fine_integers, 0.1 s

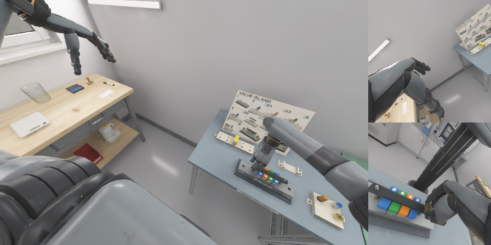R 541 -147 106, 0 -1 -100, -98 22 -1, 15, tips 12 31 123, 25 63 125, 6 62 124, -14 43 56. L 330 510 552, 0 0 -100, -100 0 0, 96, tips 17 13 122, 29 -106 123, 6 -107 125, -18 -107 121. Base. Camera 119 42 720, 58 35 -73, 51 -86 0
54070,-14706,10582,19627,-24525,109,1533,1163,3052,12284,2492,6260,12461,560,6208,12418,-1355,4272,5613,32971,50975,55235,22208,-22213,7,9600,1685,1268,12194,2906,-10601,12348,560,-10693,12458,-1799,-10700,12100,0,0,0

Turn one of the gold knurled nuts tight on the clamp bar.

54087,-14826,10610,19513,-24633,121,200,1310,3548,12136,2492,6011,12314,560,6011,12320,-1340,4231,5633,32976,50886,55265,22212,-22216,3,9600,1685,1268,12194,2906,-10601,12348,560,-10693,12458,-1799,-10700,12100,1,0,-3
